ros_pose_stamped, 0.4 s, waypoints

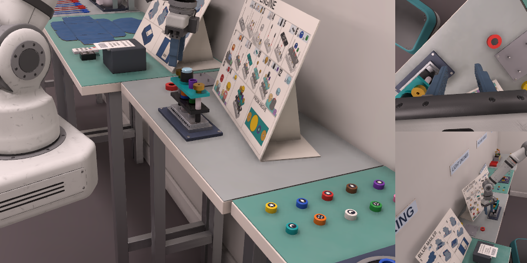R 526 153 117, -7 8 -99, 78 63 0, 47. Base. Camera -191 -827 481, 57 70 -42, 78 -62 2
pose: {position: {x: 0.5256, y: 0.1529, z: 0.1175}, orientation: {x: -0.430, y: -0.901, z: -0.022, w: 0.052}}
gripper: {position: 0.0470}
base: {forward: 0.0000, left: 0.0000, turn_left: 0.000}

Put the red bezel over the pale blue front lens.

pose: {position: {x: 0.5622, y: 0.2191, z: 0.0686}, orientation: {x: -0.141, y: -0.990, z: -0.004, w: 0.010}}
base: {forward: -0.0001, left: 0.0000, turn_left: 0.000}
